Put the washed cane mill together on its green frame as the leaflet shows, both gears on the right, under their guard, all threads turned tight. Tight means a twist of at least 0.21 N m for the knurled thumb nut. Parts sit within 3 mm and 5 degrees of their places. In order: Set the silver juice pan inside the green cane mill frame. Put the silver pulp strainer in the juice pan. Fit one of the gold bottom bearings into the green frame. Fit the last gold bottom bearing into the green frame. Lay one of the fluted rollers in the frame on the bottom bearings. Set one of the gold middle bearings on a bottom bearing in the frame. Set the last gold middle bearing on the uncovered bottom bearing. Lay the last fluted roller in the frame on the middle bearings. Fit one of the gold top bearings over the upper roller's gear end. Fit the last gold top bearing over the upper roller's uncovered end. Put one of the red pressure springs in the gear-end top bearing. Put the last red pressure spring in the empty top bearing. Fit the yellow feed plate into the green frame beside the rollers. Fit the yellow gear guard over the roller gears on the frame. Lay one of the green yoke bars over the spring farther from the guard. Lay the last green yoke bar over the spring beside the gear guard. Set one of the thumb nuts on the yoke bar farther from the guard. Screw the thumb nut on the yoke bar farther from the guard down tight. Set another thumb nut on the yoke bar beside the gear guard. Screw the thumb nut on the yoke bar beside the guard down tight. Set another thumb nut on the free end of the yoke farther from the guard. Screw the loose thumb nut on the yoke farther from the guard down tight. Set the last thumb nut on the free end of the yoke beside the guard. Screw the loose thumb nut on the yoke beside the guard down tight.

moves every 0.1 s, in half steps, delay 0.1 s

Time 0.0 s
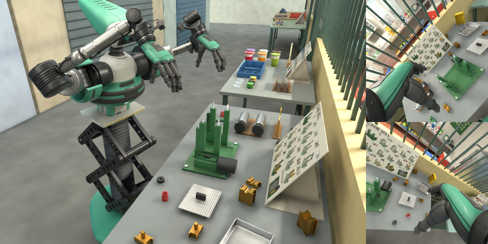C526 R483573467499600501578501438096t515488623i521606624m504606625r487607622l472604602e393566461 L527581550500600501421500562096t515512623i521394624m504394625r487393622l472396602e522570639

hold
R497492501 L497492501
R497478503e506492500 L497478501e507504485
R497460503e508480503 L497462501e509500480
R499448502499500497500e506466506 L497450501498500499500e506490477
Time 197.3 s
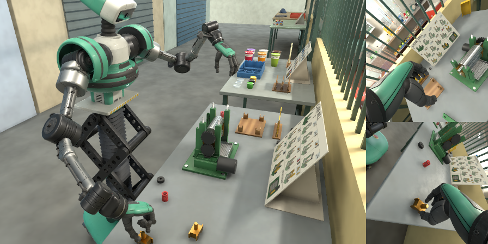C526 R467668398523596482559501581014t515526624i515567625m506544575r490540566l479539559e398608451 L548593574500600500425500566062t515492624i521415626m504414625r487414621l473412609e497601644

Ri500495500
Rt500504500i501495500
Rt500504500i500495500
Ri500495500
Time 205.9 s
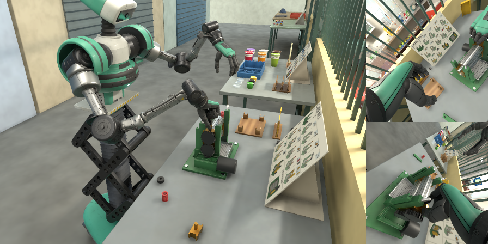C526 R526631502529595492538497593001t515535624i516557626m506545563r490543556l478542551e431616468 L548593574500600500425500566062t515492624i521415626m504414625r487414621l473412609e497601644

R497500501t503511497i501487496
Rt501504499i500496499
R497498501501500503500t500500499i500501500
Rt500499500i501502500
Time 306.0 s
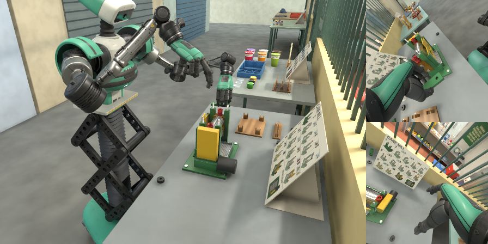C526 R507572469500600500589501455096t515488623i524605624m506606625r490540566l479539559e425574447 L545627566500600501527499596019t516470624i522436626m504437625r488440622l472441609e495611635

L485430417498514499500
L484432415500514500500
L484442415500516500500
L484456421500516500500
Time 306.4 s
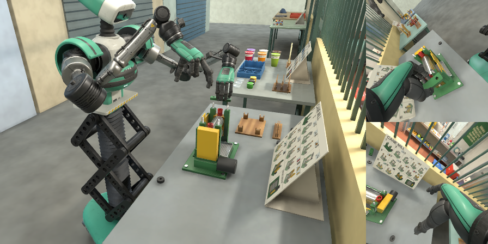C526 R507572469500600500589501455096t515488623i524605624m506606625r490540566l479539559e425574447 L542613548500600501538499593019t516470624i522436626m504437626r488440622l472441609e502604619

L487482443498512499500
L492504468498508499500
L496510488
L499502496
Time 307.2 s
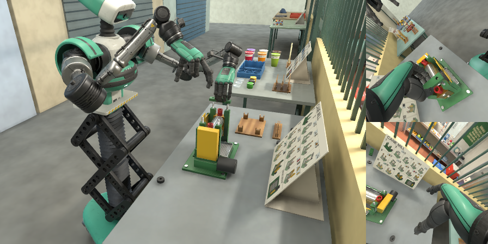C526 R507572469500600501589501455096t515488623i524605624m506606625r490540566l479539559e425574447 L540612539500600500544500590019t516470624i522436626m504437626r488440622l472441609e503601612

hold
hold
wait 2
L501502503502504501500
L503506505502506501500
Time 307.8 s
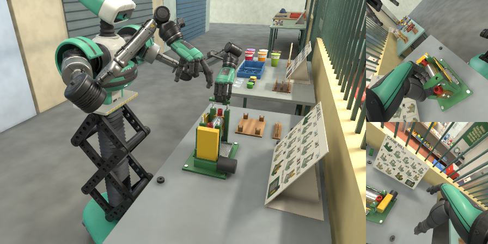C526 R507572469500600501589501455096t515488623i524605624m506606625r490540566l479539559e425574447 L540613539500600500545500590019t516470624i522436626m504437626r488440622l472441609e503601612

L503508505501506503500
L503508505499506502500
L503508503499504502500t499478493
L501508503
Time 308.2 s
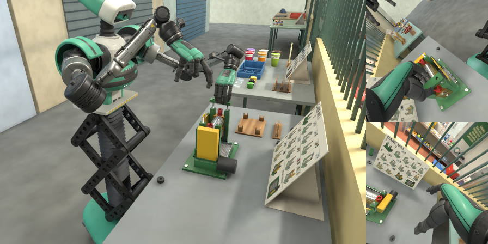C526 R507572469500600501589501455096t515488623i524605624m506606625r490540566l479539559e425574447 L541615540499600500548500588019t516470624i522436626m504437626r488440622l472441609e503601612

L500510500
L500510500
L500510500
L497510501
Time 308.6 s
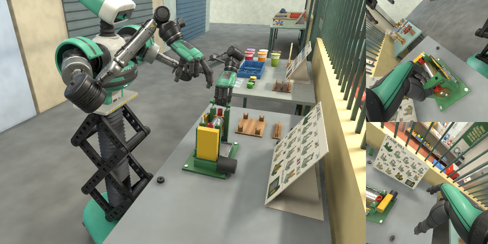C526 R507572469500600501589501455096t515488623i524605624m506606625r490540566l479539559e425574447 L541617540499600500548500588019t515470624i522436626m504437626r488442621l472441609e503602612

L497512501
L500510500
L500510500
L497510501
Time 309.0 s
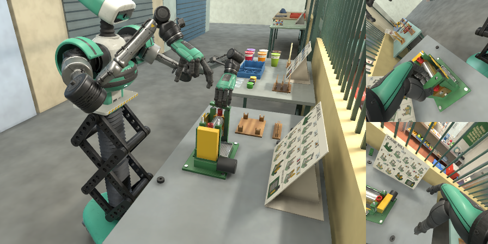C526 R507572469500600501589501455096t515488623i524605624m506606625r490540566l479539559e425574447 L541620540498600500548500588019t515470624i522436626m504437626r488442621l472441609e502603612

L499510502
L500510500
L500498500500500500500t500478492i499514495r499499500
hold
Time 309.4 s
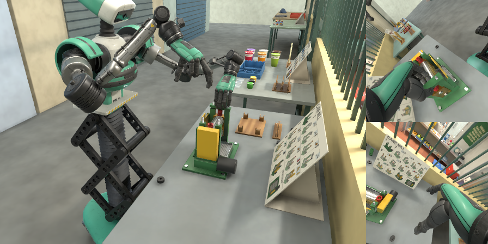C526 R506572469500600501589500455096t515488623i524605624m506606625r490540566l479539559e425574447 L541621540499600500548500588019t515470624i522436626m504437626r488442620l472441609e502604613

hold
hold
hold
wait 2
L497500501497500495500
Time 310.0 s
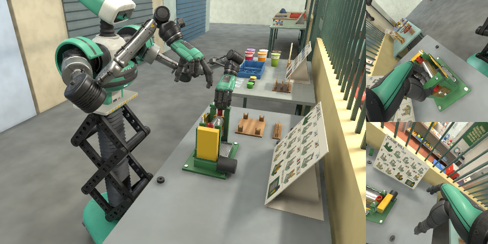C526 R507572469500600501589501455096t515488623i524605624m506606625r490540566l479539559e425574447 L541621540499600500548500588019t515470624i521436626m504437626r487441620l472441609e502604613

L497504503491498489500
L497506503489498488500
L497504503
L499502502499500497500m500507497r500499501
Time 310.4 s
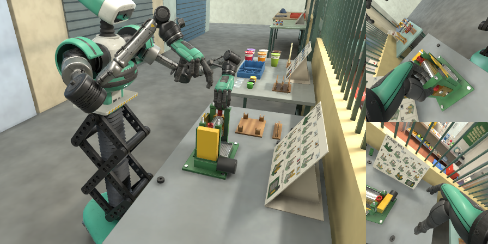C526 R507572469500600501589501455096t515488623i524605624m506606625r490540566l479539559e425574447 L541622540505600495547502588019t515470624i521436626m504437626r487441620l472441609e500607616

L500500500
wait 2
Lt500489497i500508498m500504499
L500500500500498500500t500501500i500501500m500501500r500501500
Li500499500m500499500r500499500l500499500
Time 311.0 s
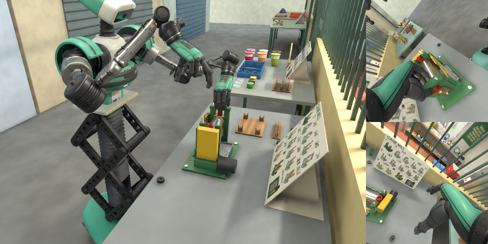C526 R507572469500600501589501455096t515488623i524605624m506606625r490540566l479539559e425574447 L541622540506600495547502588019t515470624i521436626m504437626r487441621l472441609e500607617

Lt500501500i500498500m500498500r500498500l500498500
L499498502t500501500i500498500m500497500r500496500l500497500
Lt500502500i500497500m500497500r500496500l500496500
Lt500507499i500493499m500492499r500490500l500488500
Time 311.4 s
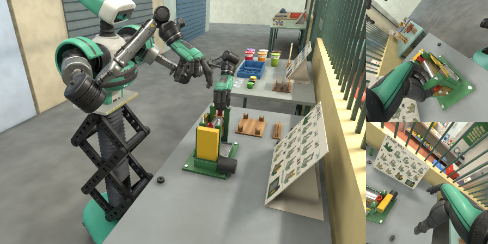C526 R507572469500600501589501455096t515488623i524605624m506606625r490540566l479539559e425574447 L541622540506600495546502589024t515472625i522434626m503434626r487439621l472439609e500607617

Lt500508499i500492499m500492499r500489501l501488500
Lt500506500r500490501l501489500
Li499498500l500494500
L500496500r500497500
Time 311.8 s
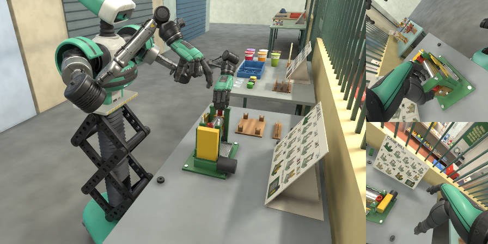C526 R507572469500600501589501455096t515488623i524605624m506606625r490540566l479539559e425574447 L541622540506600495546502589039t515480624i522426625m503426625r487428621l473426609e500607617

L500480500
L502462501
L506446508499496497500
L515438520497490495500
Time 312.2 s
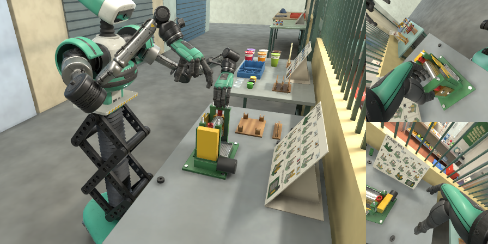C526 R507572469500600501589501455096t515488623i524605624m506606625r490540566l479539559e425574447 L541617540507600495546502589040t515481624i521426625m503426625r487425621l472424609e501605616

L532448544498484493500
L543460561496482492500
L539474555498484493500
L526484536499490496500
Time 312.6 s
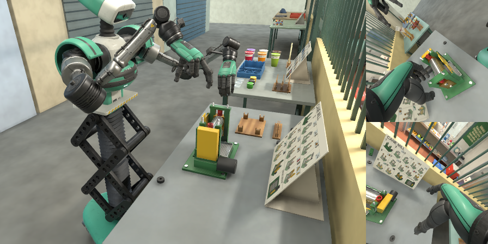C526 R507572469500600501589501455096t515488623i524605624m506606625r490540566l479539559e425574447 L547607548512599494537501593040t515481624i521426625m503426625r487425621l472424609e503602621

L513490517499496497500
L504496506
L501500503500498500500
hold
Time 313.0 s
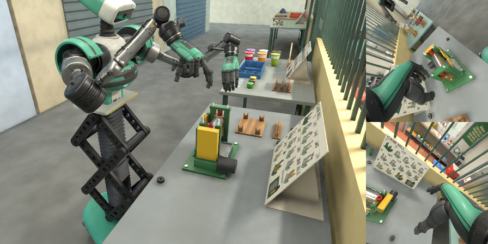C526 R507572469500600501589501455096t515488623i524605624m506606625r490540566l479539559e425574447 L551605553515599493533502594040t515481624i521426625m503426625r487425621l472424609e503601624

hold
hold
hold
B500500499
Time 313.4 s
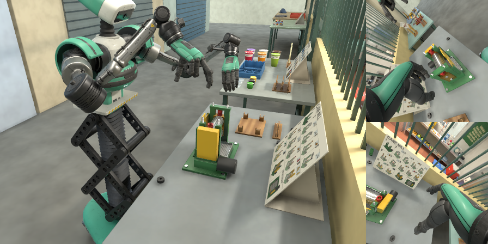C526 R507572469500600501589501455096t515488623i524605624m506606625r490540566l479539559e425574447 L551605554514599494532502595040t515481624i521426625m503426625r487425621l472424609e503601625

B502504492
B505511479
B508519464
L505502504 B512525451
